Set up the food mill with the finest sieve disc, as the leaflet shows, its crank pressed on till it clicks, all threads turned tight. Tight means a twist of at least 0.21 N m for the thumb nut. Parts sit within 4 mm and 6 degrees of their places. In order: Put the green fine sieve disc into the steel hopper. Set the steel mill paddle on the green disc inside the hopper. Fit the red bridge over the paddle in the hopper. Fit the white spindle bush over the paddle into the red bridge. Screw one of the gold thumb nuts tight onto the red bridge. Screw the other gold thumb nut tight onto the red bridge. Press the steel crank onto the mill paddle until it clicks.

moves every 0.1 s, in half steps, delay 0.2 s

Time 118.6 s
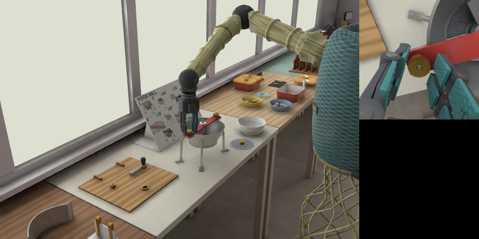C524 R508686630500600500589500545036e577577716

R501500498500394500500
R501500498500394500500e503506505
R501498498500394500500e504510507
R500500500500394500500
R500500500502394501500e499506502
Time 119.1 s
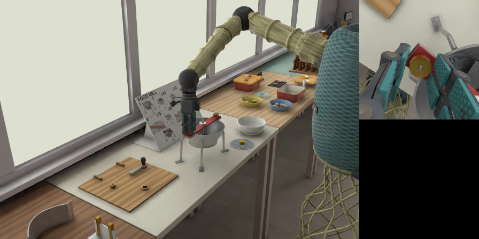C524 R508686630500600500512500599036e577579717

R501498498502394501500
R501500498500394500500e501508502
R501500498500394500500
R500500500500394500500e503508505
R501498498500394500500
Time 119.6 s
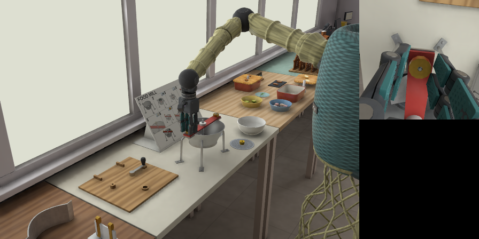C524 R508686630500600500424500565036e577581718

R501500498500394500500e499510502
R501500498500394500500
R500500500500394500500e501508502
R500498500502394501500
R500500500502394501500e503506505
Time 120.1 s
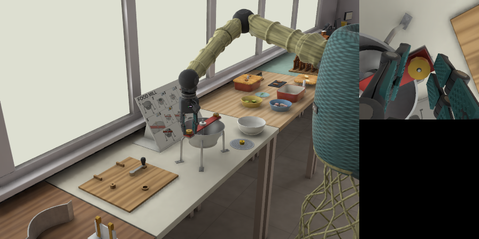C524 R508686630500600500404500473036e577582718

R501498498500394500500
R501500498500396500500e503508505
R501498498500394500500
R500500500500394500500e501506502
R500500500500396500500
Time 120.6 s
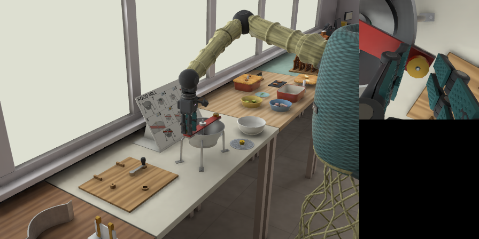C524 R508686630500600500460500408036e578584719

R502500499500418500500e501506502
R501498498500448500478
R500500500500472500500
R501500498500486500500
R503502497500524500500
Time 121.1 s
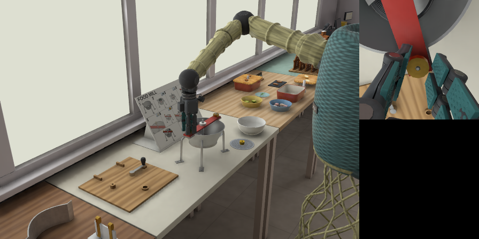C524 R508686631500600500540500408027e578585719

R501502496500570500500e501502502
R501502496500598500500
R501502496500606500500e501500502
R501500496498608499500
R503500497498608499500e499498498
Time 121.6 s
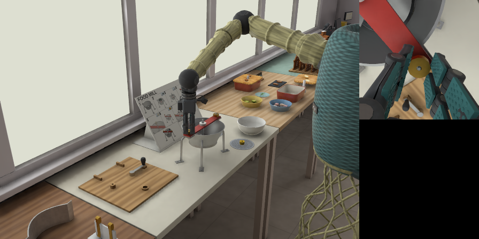C524 R508686631500600500493500400027e578584719

R503500497500608500500
R503500497500608500500e500498500
R501500496500606500500
R501500496498606499500e499498498
R501500496498608499500e499498498
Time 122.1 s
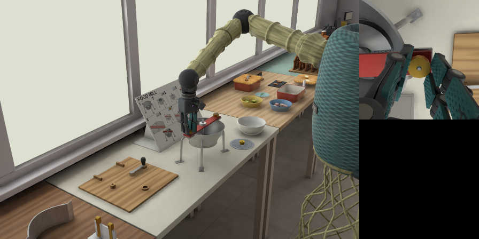C524 R508686631500600500413500450027e578583718

R503500497500608500500e500500500
R503500497500608500500
R503500497500606500500e499496498
R503500497500606500500
R503500497499608502500e502494501
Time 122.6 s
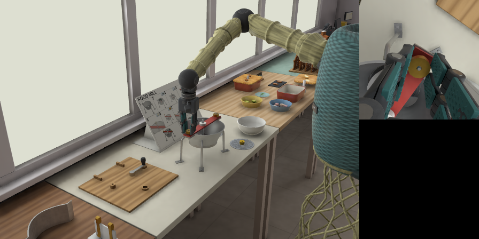C524 R508686631500600500410500544027e577582718

R503500497499608502500
R503500497500606500500e500498500
R503500497498606499500
R503500497498608499500e499496498
R503500497498608499500e499496498
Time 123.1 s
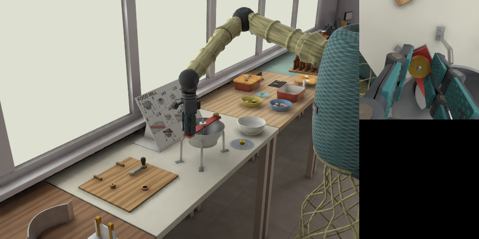C524 R508686631500600500486500599027e577580717

R501500496498608499500e499498498
R501500496498606499500
R503500497498606499500e501492498
R503500497498606499500e499498498
R503500497498608499500e500498500
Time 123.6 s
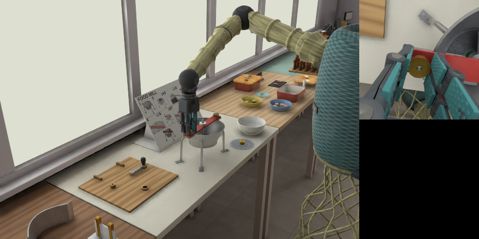C524 R508686631500600501574500567027e577578716

R503500497498608499500
R503500497498594501500e499494496
R503500497500568500500
R503500497500544500510e501502502
R501500496500524500508
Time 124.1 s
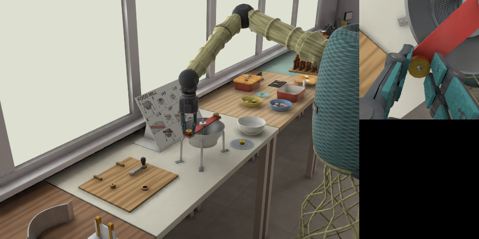C524 R508686631500600500599500484027e576576716

R501500496500512500500
R501498498
hold
hold
hold
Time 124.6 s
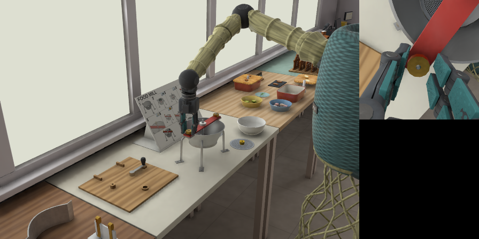C524 R508686630500600500595500468035e576576715

hold
R501498498500458500500
R500498500500414500500e503508505
R500500500500396500500
R500502500500394500500e504512507
R501500498500394500500
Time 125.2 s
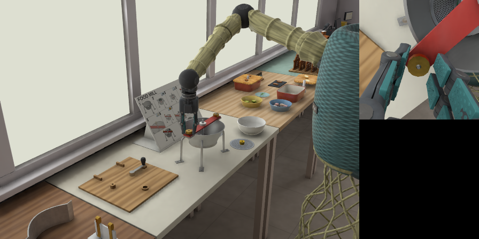C524 R508686630500600500600500498035e577577716

R501500498500394500500e503508505
R501498498500394500500e499510502
R501500498500394500500
R501500498500394500500e499510502
R501500498502394501500
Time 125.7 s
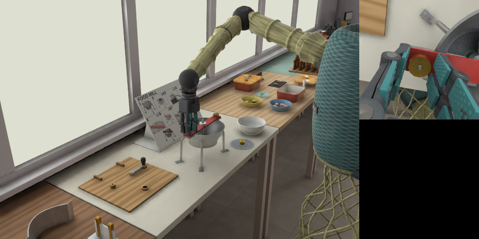C524 R509686630500600500557500582035e577579717

R500500500502394501500e499510502
R500498500500394500500
R500500500500394500500e503508505
R501498498500394500500
R501500498500394500500e501506502
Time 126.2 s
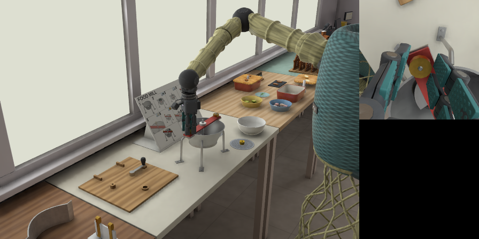C524 R509686630500600500464500593035e577581718

R501498498500394500500
R501500498502394501500e499508502
R501498498502394501500
R500502500500394500500e503508505
R500500500500394500500
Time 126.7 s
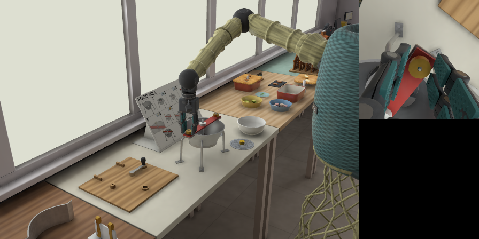C524 R508686630500600500402500521035e577582718

R502500501500394500500e501508502
R501496498500394500500
R501500498500394500500e503508505
R501500498500394500500
R500500500500396500500e501508502
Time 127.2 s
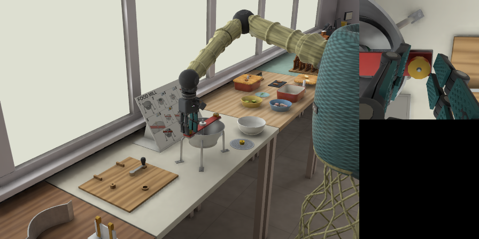C524 R509686630500600500428500430035e578583719

R500498500500394500500
R500500500500394500500e501506502
R501500498500418500500
R501500498500448500479
R501500498500472500500
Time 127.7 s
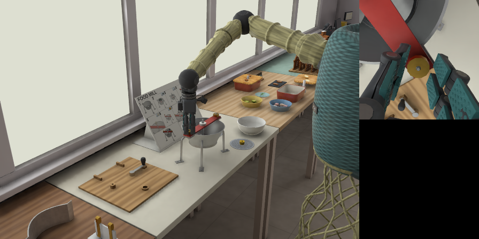C524 R508686631500600500508500400035e578584719

R501500498500486500500
R503502497500524500500e501504502
R503502497500570500500e501504502
R503500497500598500500
R503500497500606500500e500498500
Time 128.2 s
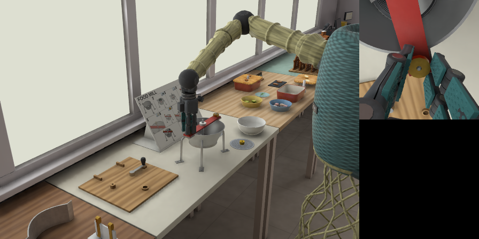C524 R508686631500600500542500409026e578585719

R503500497500608500500
R503500497500608500500e500496500
R503500497498608499500
R503500497498608499500e500500500
R503500497498608499500
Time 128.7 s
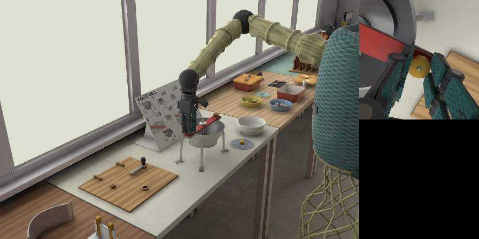C524 R508686631500600501447500415025e578584719

R503500497500608500500e500498500
R503500497500608500500
R503500497498608499500e499498498
R503500497498608499500e500500500
R503500497498608499500
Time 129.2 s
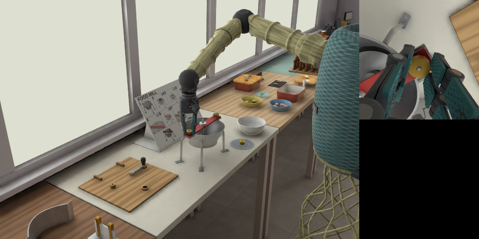C524 R508686631500600500401500487025e577582718

R503500497500608500500e499496498
R503500497500608500500
R503500497498608499500e499496498
R503500497498608499500e499498498
R503500497498608499500
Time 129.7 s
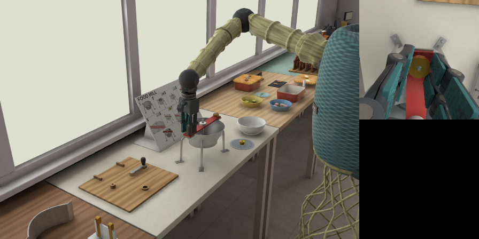C524 R508686631500600500441500581025e577581718

R503500497498608499500e499496498
R503500497498606499500
R503500497498606499500e499498498
R503500497498608499500
R503500497498608499500e499498498
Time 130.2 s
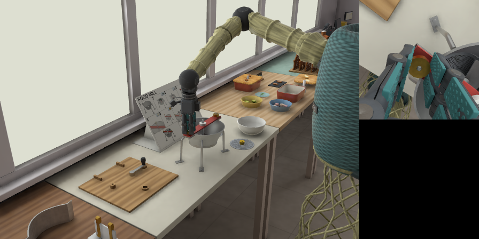C524 R508686631499600500534500594025e577579717

R503500497498608499500
R503500497498608499500e499498498
R503500497498608499500
R503500497498596499500e501496498
R503498497500570500500
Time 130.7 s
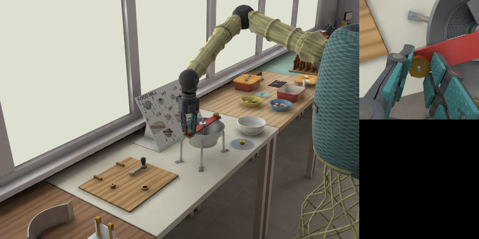C524 R508686631500600500597500525025e577577716

R503498497500542500510
R503498497500524500500
R503498497500514500500e499506502
R501500498
hold
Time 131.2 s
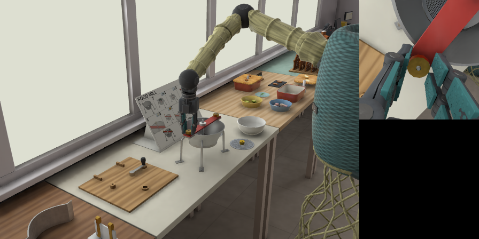C524 R509686631500600500596500471036e576576715

hold
hold
hold
hold
hold
